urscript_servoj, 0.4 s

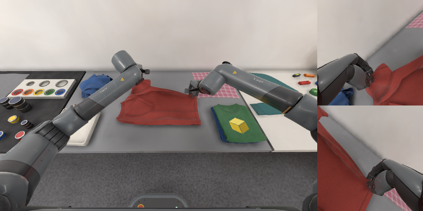R joints 49 62 -53 95 -134 56 -131, 630 -187 822, 8 0 -100, 100 1 8, 0, tips 17 46 120, 25 59 124, 6 58 124, -13 54 121. L joints 44 34 -41 95 25 -74 46, 686 109 881, 9 0 -100, -99 8 -9, 0, tips 17 -43 121, 25 -58 125, 6 -58 125, -13 -52 121. Torso joints 582. Base. Head 0 50. Camera 127 0 1332, 64 0 -77, 0 -100 0
servoj([0.8617, 1.0897, -0.9196, 1.6665, -2.3396, 0.9803, -2.2811]) # right
rq_move(255) # right
set_thumb([0.017, 0.046, 0.120]) # right
set_index([0.025, 0.059, 0.124]) # right
set_middle([0.006, 0.058, 0.124]) # right
set_ring([-0.013, 0.054, 0.121]) # right
servoj([0.7721, 0.5910, -0.7125, 1.6515, 0.4346, -1.2930, 0.8101]) # left
rq_move(255) # left
set_thumb([0.017, -0.043, 0.121]) # left
set_index([0.025, -0.058, 0.125]) # left
set_middle([0.006, -0.058, 0.125]) # left
set_ring([-0.013, -0.052, 0.121]) # left
set_torso([0.582])
set_base([0.000, 0.000, 0.0000])
set_head([0.0007, 0.8723])

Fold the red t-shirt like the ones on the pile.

servoj([0.8296, 1.1304, -0.9073, 1.7456, -2.4170, 0.9552, -2.2077]) # right
set_thumb([0.022, 0.070, 0.107]) # right
set_index([0.023, 0.040, 0.116]) # right
set_middle([0.006, 0.049, 0.120]) # right
servoj([0.7012, 0.6457, -0.7082, 1.8182, 0.3436, -1.3450, 0.9094]) # left
set_thumb([0.022, -0.070, 0.107]) # left
set_index([0.023, -0.038, 0.115]) # left
set_middle([0.006, -0.047, 0.119]) # left
set_ring([-0.013, -0.053, 0.121]) # left
set_base([0.000, 0.000, -0.0001])
